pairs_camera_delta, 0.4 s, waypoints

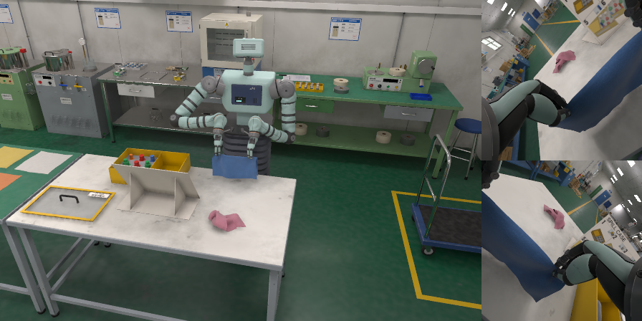R -131 -40 2189, -1 87 50, -16 49 -85, 0, tips 14 36 103, 19 46 105, 3 48 105. L 56 -21 2164, 0 86 51, 16 -50 85, 0, tips 13 -36 102, 17 -46 104, 3 -47 104. Base. Camera 1232, 1 -87 -50

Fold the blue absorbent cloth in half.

R: position x=+2 y=+0 z=+0 thumb thumb_x=+3 thumb_y=+27 thumb_z=-15 index index_x=-3 index_y=-18 index_z=-9 middle middle_x=+1 middle_y=-10 middle_z=-5 | L: position x=+1 y=+0 z=+0 thumb thumb_x=+4 thumb_y=-25 thumb_z=-15 index index_x=+0 index_y=+18 index_z=-9 middle middle_x=+0 middle_y=+8 middle_z=-4 | base forward=+0 left=+0 turn_left=+0.0
